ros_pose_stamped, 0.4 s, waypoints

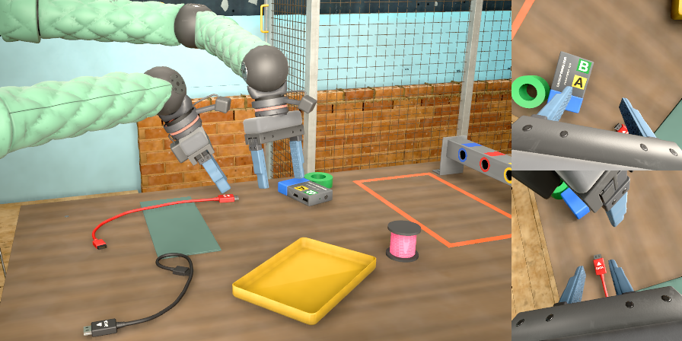R 806 82 40, 43 26 -87, 51 -86 0, 41. L 916 119 49, 20 -12 -97, -51 -86 0, 82. Camera 1228 -875 403, -33 89 -31, 94 34 0
right_pose: {position: {x: 0.8062, y: 0.0824, z: 0.0398}, orientation: {x: -0.932, y: -0.254, z: -0.250, w: 0.069}}
right_gripper: {position: 0.0410}
left_pose: {position: {x: 0.9164, y: 0.1185, z: 0.0494}, orientation: {x: 0.958, y: -0.261, z: 0.115, w: 0.032}}
left_gripper: {position: 0.0818}

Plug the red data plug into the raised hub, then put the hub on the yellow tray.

right_pose: {position: {x: 0.8062, y: 0.0821, z: 0.0401}, orientation: {x: -0.932, y: -0.254, z: -0.250, w: 0.069}}
left_pose: {position: {x: 0.9220, y: 0.1233, z: 0.0495}, orientation: {x: 0.957, y: -0.265, z: 0.115, w: 0.033}}
